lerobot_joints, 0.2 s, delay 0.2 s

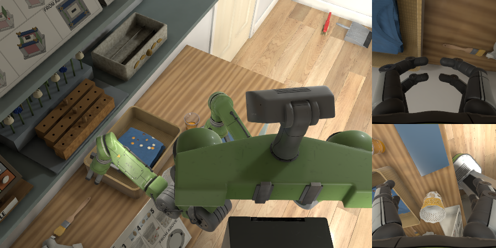R joints -38 17 26 73 69 -157 -114, 460 102 222, -1 1 -100, -76 -65 0, 126, tips 19 -84 141, 18 84 140, -18 84 140, -18 -84 141. L joints 51 -21 61 64 28 -105 -40, 349 568 166, 12 28 -95, -93 37 0, 20, tips 18 18 131, 18 -18 131, -18 -18 131, -18 18 130. Torso joints 844. Base. Camera -527 263 1606, 62 -3 -78, 0 -100 3
{"right_j1.pos": -37.7, "right_j2.pos": 17.1, "right_j3.pos": 26.3, "right_j4.pos": 72.8, "right_j5.pos": 68.9, "right_j6.pos": -157.1, "right_j7.pos": -114.5, "right_grip.pos": 100, "right_thumb_x.pos": 18.7, "right_thumb_y.pos": -84.2, "right_thumb_z.pos": 140.7, "right_index_x.pos": 18.4, "right_index_y.pos": 84.0, "right_index_z.pos": 140.2, "right_middle_x.pos": -18.4, "right_middle_y.pos": 84.2, "right_middle_z.pos": 140.2, "right_ring_x.pos": -18.4, "right_ring_y.pos": -84.1, "right_ring_z.pos": 140.5, "left_j1.pos": 51.3, "left_j2.pos": -20.8, "left_j3.pos": 60.9, "left_j4.pos": 64.0, "left_j5.pos": 28.2, "left_j6.pos": -105.1, "left_j7.pos": -40.5, "left_grip.pos": 16, "left_thumb_x.pos": 18.1, "left_thumb_y.pos": 18.0, "left_thumb_z.pos": 130.7, "left_index_x.pos": 18.4, "left_index_y.pos": -18.2, "left_index_z.pos": 130.9, "left_middle_x.pos": -18.4, "left_middle_y.pos": -18.1, "left_middle_z.pos": 130.6, "left_ring_x.pos": -18.4, "left_ring_y.pos": 18.0, "left_ring_z.pos": 130.3, "t1.pos": 843.7, "forward.pos": 0.0, "left.pos": 0.0, "turn_left.pos": 0.0}

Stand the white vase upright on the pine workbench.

{"right_j1.pos": -37.7, "right_j2.pos": 17.2, "right_j3.pos": 26.2, "right_j4.pos": 72.8, "right_j5.pos": 68.9, "right_j6.pos": -157.1, "right_j7.pos": -114.5, "right_grip.pos": 100, "right_thumb_x.pos": 18.7, "right_thumb_y.pos": -84.0, "right_thumb_z.pos": 140.4, "right_index_x.pos": 18.4, "right_index_y.pos": 84.4, "right_index_z.pos": 140.5, "right_middle_x.pos": -18.4, "right_middle_y.pos": 84.6, "right_middle_z.pos": 140.5, "right_ring_x.pos": -18.4, "right_ring_y.pos": -84.6, "right_ring_z.pos": 140.1, "left_j1.pos": 59.0, "left_j2.pos": -18.2, "left_j3.pos": 59.6, "left_j4.pos": 62.6, "left_j5.pos": 30.1, "left_j6.pos": -104.2, "left_j7.pos": -48.3, "left_grip.pos": 16, "left_thumb_x.pos": 18.0, "left_thumb_y.pos": 18.0, "left_thumb_z.pos": 130.7, "left_index_x.pos": 18.4, "left_index_y.pos": -18.1, "left_index_z.pos": 131.0, "left_middle_x.pos": -18.4, "left_middle_y.pos": -18.2, "left_middle_z.pos": 130.6, "left_ring_x.pos": -18.4, "left_ring_y.pos": 18.0, "left_ring_z.pos": 130.2, "t1.pos": 843.7, "forward.pos": 0.0, "left.pos": -0.1, "turn_left.pos": 0.0}
